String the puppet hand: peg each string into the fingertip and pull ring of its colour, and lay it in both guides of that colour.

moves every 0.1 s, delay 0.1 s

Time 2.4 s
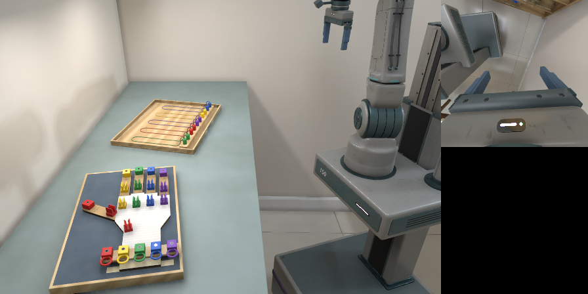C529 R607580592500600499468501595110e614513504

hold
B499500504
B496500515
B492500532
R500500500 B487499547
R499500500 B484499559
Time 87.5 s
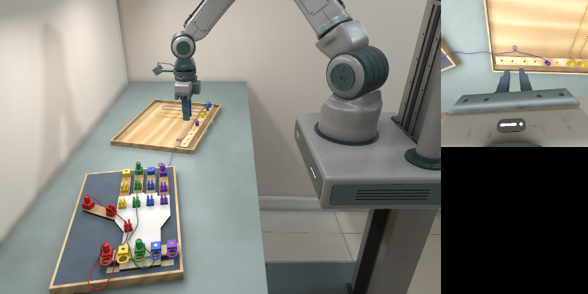C529 R473618514500600499512501599023e536498511

R512508555501508500500
R508516538500505500500
R504523520500503500500
R502522508
R500514501
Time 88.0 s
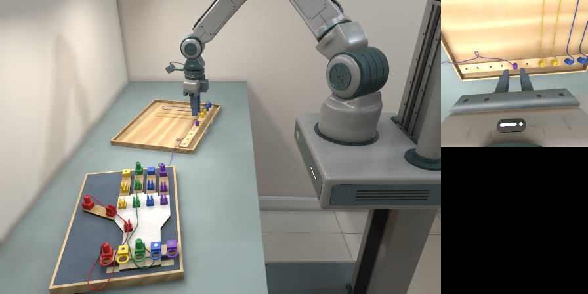C529 R477626535500600499523501597023e540505522

R500507500
R500504500
hold
hold
hold
R500506499
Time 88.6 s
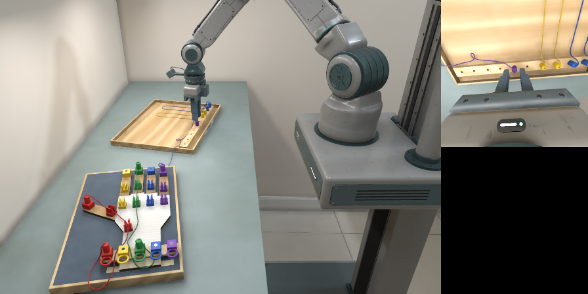C529 R477629535500600500523500597023e538507523

R500513499500499500500
R500515500
R500512501
R500507500
R500503500
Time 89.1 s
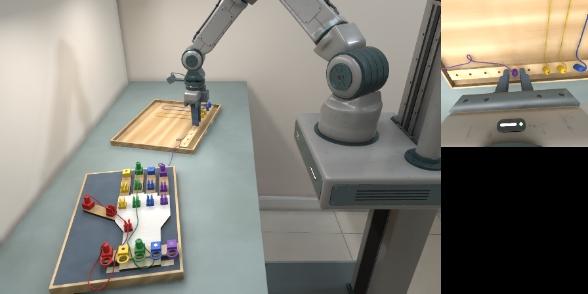C529 R477635535500600500522500598023e536510524

hold
hold
R500500500500500500478
hold
hold
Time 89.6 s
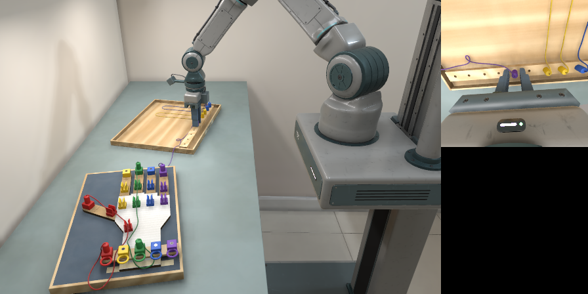C529 R477635535500600500522500598021e535511524

hold
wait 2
R500492500
R500484499
R499481495
R498480490
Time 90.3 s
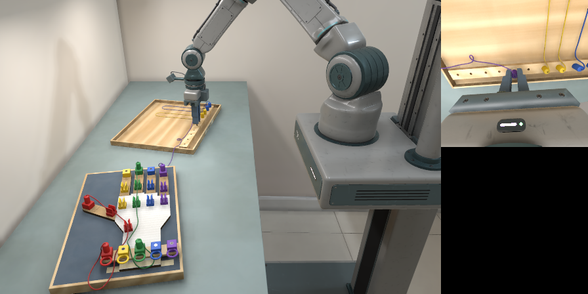C529 R477632535500600500522500598012e537509523

R496469482e508480487
R494456473e512473481
R493447467500498500500e513470476
R492446464500495500500
R492445464499494500500
